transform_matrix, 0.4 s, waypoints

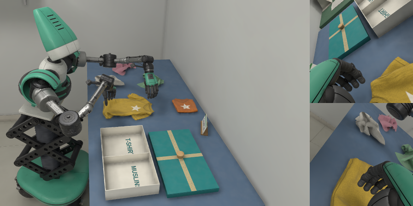R 382 -25 111, 0 0 -100, -10 100 0, 47, tips 15 16 124, 21 78 125, 4 77 125, -12 78 121, -28 80 109. L 628 72 121, -1 0 -100, -32 95 0, 47, tips 15 -16 124, 21 -78 125, 4 -78 125, -13 -78 122, -27 -80 110. Base. Camera 652 -1448 990, 1 85 -52, 100 3 7
right matrix: -0.995 -0.098 0.004 0.382 -0.098 0.995 -0.001 -0.025 -0.004 -0.001 -1.000 0.111; gripper: 0.047; thumb: 0.015 0.016 0.124; index: 0.021 0.078 0.125; middle: 0.004 0.077 0.125; ring: -0.012 0.078 0.121; little: -0.028 0.080 0.109
left matrix: -0.948 -0.319 -0.008 0.628 -0.319 0.948 0.000 0.072 0.008 0.003 -1.000 0.121; gripper: 0.047; thumb: 0.015 -0.016 0.124; index: 0.021 -0.078 0.125; middle: 0.004 -0.078 0.125; ring: -0.013 -0.078 0.122; little: -0.027 -0.080 0.110
base: 0.000 0.000 0.000

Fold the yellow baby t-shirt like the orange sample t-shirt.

right matrix: -0.978 -0.209 0.003 0.366 -0.209 0.978 -0.002 -0.012 -0.002 -0.003 -1.000 0.080; thumb: 0.015 0.015 0.124; middle: 0.004 0.078 0.125
left matrix: -0.977 -0.214 -0.007 0.654 -0.214 0.977 0.001 0.028 0.006 0.003 -1.000 0.093; middle: 0.004 -0.077 0.125
